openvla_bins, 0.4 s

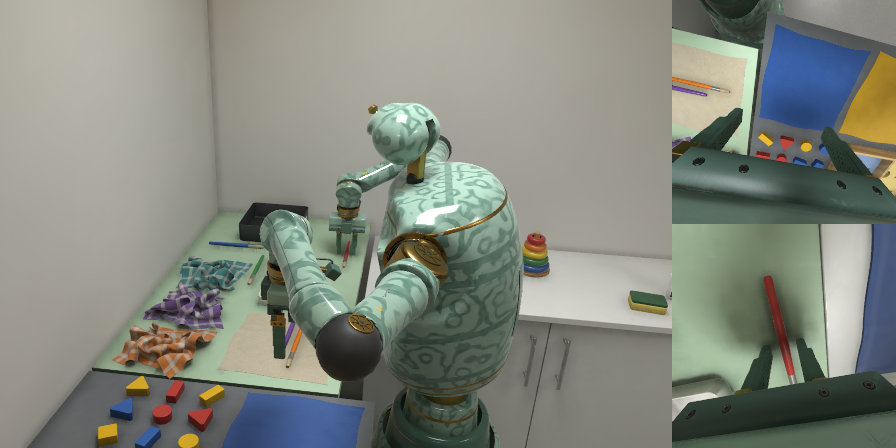R 33 83 1895, -3 92 40, 99 7 -8, 35. L -93 208 1142, -3 91 40, -14 40 -91, 110. Base. Camera 857, 3 -91 -40

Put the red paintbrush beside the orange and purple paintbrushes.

128 133 130 128 128 128 81 128 128 128 128 128 128 255 128 128 128
